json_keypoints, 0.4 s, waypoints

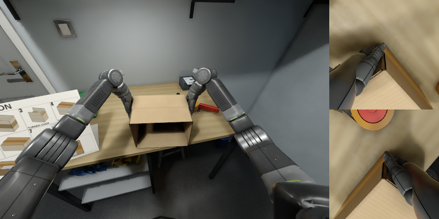R 570 -205 137, 18 86 -48, -5 -48 -88, 30, tips 56 104 74, 27 144 97, 5 153 102, -17 145 98, -40 122 85. L 598 -56 136, -13 -88 -47, -11 -46 88, 31, tips 58 -103 75, 27 -144 97, 4 -153 102, -17 -145 98, -40 -123 85. Base. Head -15 38. Camera 101 -22 558, 72 -20 -66, -25 -97 1
{"right": {"points": [548.4, -307.8, 194.6, 571.0, -192.8, 158.7, 568.4, -216.7, 115.1], "thumb": [56.1, 103.6, 74.3], "index": [26.7, 143.5, 97.2], "middle": [4.6, 153.3, 102.2], "ring": [-17.4, 144.7, 97.6], "little": [-39.9, 122.4, 85.5]}, "left": {"points": [613.6, 48.7, 192.2, 595.5, -67.9, 158.7, 600.9, -44.8, 113.8], "thumb": [58.4, -102.7, 74.7], "index": [26.9, -143.5, 97.0], "middle": [4.3, -153.2, 101.5], "ring": [-17.4, -144.7, 97.5], "little": [-39.7, -122.8, 85.0]}, "base": [0.0, 0.0, 0.000], "head": [-0.255, 0.671]}

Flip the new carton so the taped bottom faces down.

{"right": {"points": [544.1, -315.4, 190.4, 567.1, -200.2, 155.8, 566.4, -223.3, 113.0], "thumb": [57.0, 103.1, 74.7], "index": [25.6, 141.3, 99.1], "middle": [3.7, 151.4, 104.1], "ring": [-17.5, 143.7, 99.0], "little": [-40.0, 122.4, 85.4]}, "left": {"points": [611.2, 53.7, 190.8, 592.6, -62.5, 156.3, 600.3, -39.9, 112.4], "thumb": [55.0, -103.8, 74.7], "index": [26.8, -142.9, 96.8], "middle": [4.3, -153.1, 101.7], "ring": [-17.4, -144.9, 97.4], "little": [-39.4, -122.5, 85.3]}, "base": [0.0, 0.0, -0.001], "head": [-0.255, 0.672]}
